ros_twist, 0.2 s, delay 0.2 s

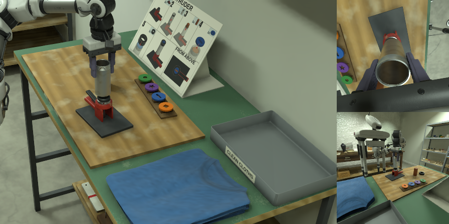R 622 42 200, 0 0 -100, -100 -8 0, 51. Base. Camera 16 -1395 1087, 43 72 -55, 88 -48 5

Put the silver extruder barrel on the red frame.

twist: {linear: {x: 0.003, y: -0.002, z: -0.024}, angular: {x: 0.00, y: 0.00, z: 0.00}}
gripper: {position: 0.037}
cmd_vel: {linear: {x: 0.000, y: 0.000}, angular: {z: 0.00}}
